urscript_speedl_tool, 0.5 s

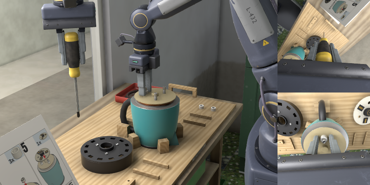R 11 473 1189, 1 100 -1, 48 0 88, 28. L -151 274 884, 1 100 -1, -99 1 -11, 29. Base. Camera 652, -1 38 93, 100 2 0

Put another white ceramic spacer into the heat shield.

speedl(in_tool([-0.007, 0.029, -0.076, 0.00, 0.00, 0.03]), a=5) # right
rq_move(172) # right
speedl(in_tool([0.000, 0.000, 0.000, 0.00, 0.00, 0.00]), a=5) # left
rq_move(255) # left
set_base([0.000, 0.000, 0.000])
